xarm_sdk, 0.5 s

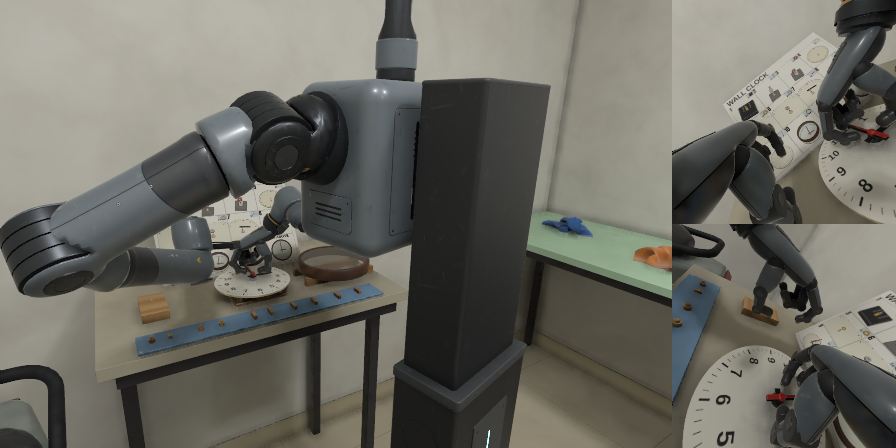R 512 -3 50, 0 1 -100, 73 68 0, 14, tips 16 25 107, 26 65 109, 6 44 67, -13 42 60. L 545 127 89, 36 -15 -92, -86 33 -39, 26, tips 17 -17 108, 27 -75 109, 6 -43 74, -13 -40 67. Base. Camera -386 535 483, 70 -66 -27, -68 -73 1
right.set_servo_cartesian([511.7, -2.9, 49.7, 179.8, -0.3, 133.2])
right.set_gripper_position(122)
right.move_thumb(16.1, 24.5, 107.2)
right.move_index(25.6, 65.3, 108.6)
right.move_middle(5.6, 44.3, 66.9)
right.move_ring(-13.4, 41.6, 59.7)
left.set_servo_cartesian([545.4, 127.1, 89.2, -157.1, -0.4, -111.0])
left.set_gripper_position(228)
left.move_thumb(17.4, -16.9, 107.5)
left.move_index(26.6, -75.1, 109.0)
left.move_middle(5.6, -43.4, 74.3)
left.move_ring(-13.1, -40.3, 66.6)
base.move(0.0, 0.0, 0.0)

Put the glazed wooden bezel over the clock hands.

right.set_servo_cartesian([495.1, -70.4, 76.6, 171.9, -1.0, 121.5])
right.set_gripper_position(226)
right.move_thumb(17.1, 16.5, 107.7)
right.move_index(27.0, 75.2, 108.9)
right.move_middle(5.6, 43.7, 74.4)
right.move_ring(-13.3, 40.4, 66.2)
left.set_servo_cartesian([545.1, 126.2, 89.1, -157.1, -0.4, -111.0])
left.set_gripper_position(232)
left.move_thumb(17.3, -16.3, 107.2)
left.move_index(26.2, -74.9, 109.2)
left.move_middle(5.6, -43.4, 74.4)
left.move_ring(-13.2, -40.5, 66.1)
